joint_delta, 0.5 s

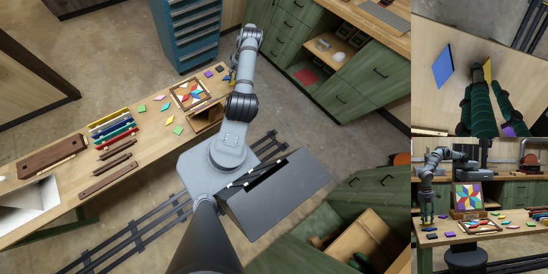R joints 49 -8 73 59 -15 56 -29, 524 -440 32, 0 0 -100, -47 -88 0, 45. Torso joints 811. Base. Camera -12 139 839, 31 -19 -93, -52 -85 0

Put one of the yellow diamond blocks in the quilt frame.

R487414415614508468429494
